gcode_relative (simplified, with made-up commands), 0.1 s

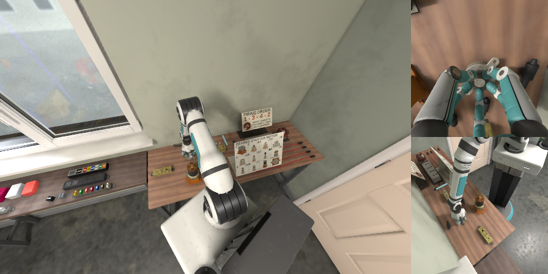R 571 -169 42, 0 0 -100, 0 -100 0, 30, tips 0 -23 147, 22 -7 147, 13 18 147, -14 18 147, -22 -7 147. Base. Camera 3 136 1008, 49 -42 -77, -65 -76 0

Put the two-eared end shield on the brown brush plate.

G91 G1 X0.0 Y0.0 Z0.0 A0.0 B0.0 C0.0 S29.8
